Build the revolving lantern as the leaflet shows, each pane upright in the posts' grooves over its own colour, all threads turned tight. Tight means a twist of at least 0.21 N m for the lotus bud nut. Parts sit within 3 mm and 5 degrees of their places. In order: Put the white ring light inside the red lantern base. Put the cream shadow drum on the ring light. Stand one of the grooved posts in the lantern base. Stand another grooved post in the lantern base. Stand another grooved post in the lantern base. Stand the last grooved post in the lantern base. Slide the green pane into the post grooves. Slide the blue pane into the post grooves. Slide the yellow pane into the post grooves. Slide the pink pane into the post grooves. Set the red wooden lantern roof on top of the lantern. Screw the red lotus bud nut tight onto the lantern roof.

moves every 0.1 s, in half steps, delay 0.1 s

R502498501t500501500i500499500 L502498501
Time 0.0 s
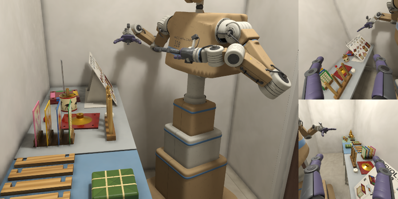C519 R468549655504511401400500496126t500426646i500574647e516562739 L521547550424507564562535570126t500575646i500426647e624568504

R500506492t500512500i500488500
R499520479502502501500
R494540461506508500500t500510499i500490499
R491558446512512501500t500507499i500490499
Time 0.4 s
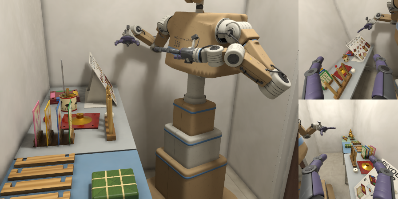C519 R468552652503512401400500497109t500437646i500562647e516563738 L521547550424507564562535570126t500575646i500426647e624568504

R489570433514516502500t500506500i500489500
R488574429516520500500t500505500i500488500
R488578427519522499500t500506500i500488500
R488578427521522499500t500507500i500495500
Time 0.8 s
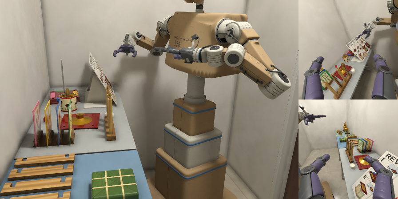C519 R464568638492522403400500509088t500444646i500549647e515568735 L521547550424507564562535570126t500575646i500426647e624568504

R488576427521524497500t500508500i500495500
R488578427521526497500t500508500
R486578428522526495500t500500501i500493500
R484578428520524495500t500512500i500474496
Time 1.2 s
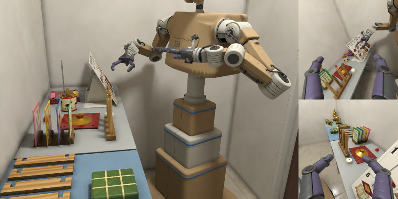C519 R461585622477536410403500525073t500454646i500543647e511576726 L521547550424507564562535570126t500575646i500426647e624568504

R484578426520524495500t500502500i500501500
R486580426520524493500t500502499i500507500
R488580429519522492500
R486582428519522492500i500505500
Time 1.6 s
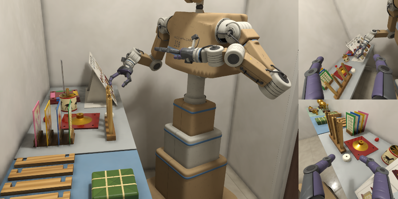C519 R457602606464549420409500541065t500457646i500539646e510588708 L521547550424507564562535570126t500575646i500426647e624568504

R485582432517520492500
R485582438514518493500
R487570453512514495500
R491554473507510496500
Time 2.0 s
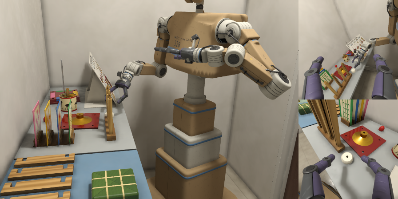C519 R453620592458559431415500552068t500457646i500542646e517596687 L521547550424507564562535570126t500575646i500426647e624568504

R493534486
R497516495502502501500
R500506500
hold
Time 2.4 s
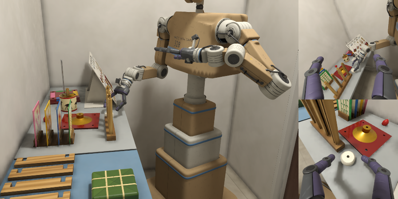C519 R452627589457562434416500555068t500457646i500542646e518596681 L521547550424507564562535570126t500575646i500426647e624568504

R499498502
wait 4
R501496504
hold
R501496504
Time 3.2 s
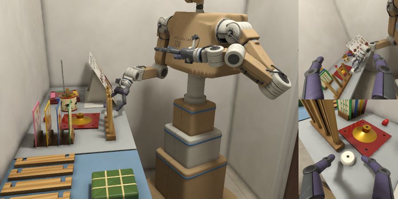C519 R452627589456562434417500555068t500457646i500542646e518596681 L521547550424507564562535570126t500575646i500426647e624568504

hold
hold
R498508499t500501500i500499500
R495518495t500510500i500486499
R494526490t500503500i500497500
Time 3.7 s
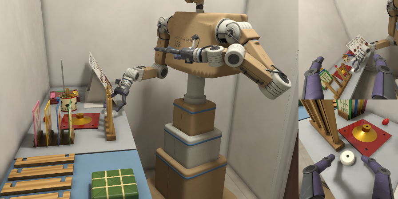C519 R451628589456562434417500555067t500458646i500541646e518596681 L521547550424507564562535570126t500575646i500426647e624568504

R494528490498500499500t500513498i500482497
R496524493t500497500i500504500
R497518495i500506501
R499508498
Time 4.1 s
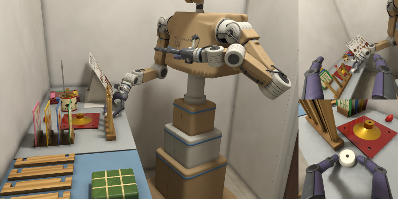C519 R450634587457561434417500555051t500465645i500532646e517596679 L521547550424507564562535570126t500575646i500426647e624568504

hold
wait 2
Rt500505500i500495500
hold
Rt500505500i500495500
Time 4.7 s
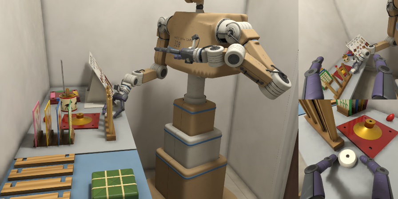C519 R450635586457561434417500555057t500463646i500537647e517596679 L521547550424507564562535570126t500575646i500426647e624568504

Rt500505500i500495500
Rt500505500i500495500
Rt500505500i500495500
Rt500505500i500495500
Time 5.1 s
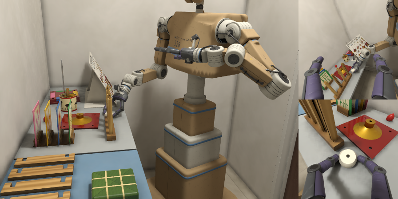C519 R450635586457561434417500555045t500469646i500531647e517596679 L521547550424507564562535570126t500575646i500426647e624568504

Rt500501500i500499500
Rt500504499i500493498
Rt500508498i500486496
Rt500511497i500482495
R503490505i500484496
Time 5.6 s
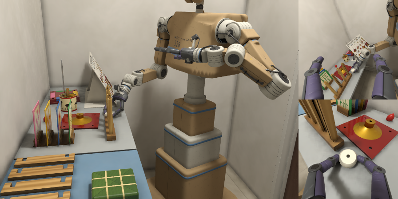C519 R450635586457561434417500555042t500470646i500529646e517596679 L521547550424507564562535570126t500575646i500426647e624568504

R504480509t500512497i500484496
R511476521
R518476534
R522484543
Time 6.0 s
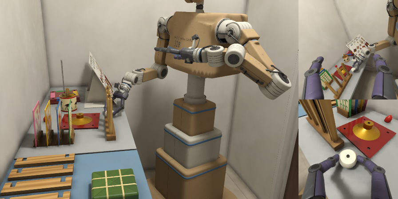C519 R451632589457561434417500555040t500471646i500528646e518596681 L521547550424507564562535570126t500575646i500426647e624568504

R525496548
R523508545
R519516538
R512518524
